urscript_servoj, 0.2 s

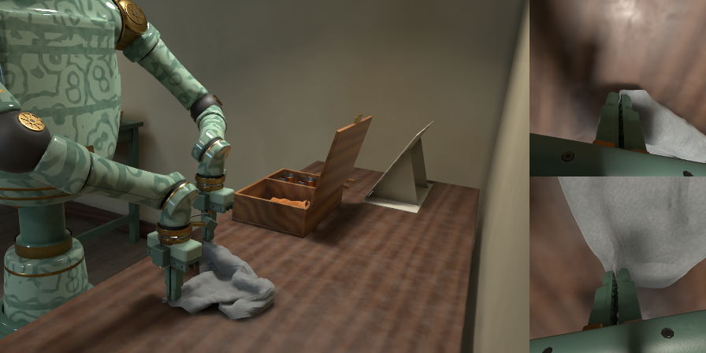R joints 55 6 -98 67 81 -80 12, 394 -8 19, 0 0 -100, 99 -16 0, 4. L joints 34 39 -66 104 75 -100 -1, 348 184 66, 0 -1 -100, 100 1 0, 2. Torso joints 482. Base. Camera 903 -681 516, -41 87 -28, 89 45 7
servoj([0.9642, 0.0993, -1.7038, 1.1677, 1.4094, -1.3922, 0.2153]) # right
rq_move(247) # right
servoj([0.5901, 0.6752, -1.1588, 1.8082, 1.3161, -1.7432, -0.0165]) # left
rq_move(251) # left
set_torso([0.482])
set_base([0.000, 0.000, 0.0000])

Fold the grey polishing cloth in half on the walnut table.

servoj([0.9694, 0.1071, -1.7042, 1.1842, 1.4147, -1.4031, 0.2267]) # right
rq_move(244) # right
servoj([0.5905, 0.6751, -1.1590, 1.8081, 1.3165, -1.7436, -0.0175]) # left
rq_move(252) # left
set_base([0.000, 0.000, 0.0001])
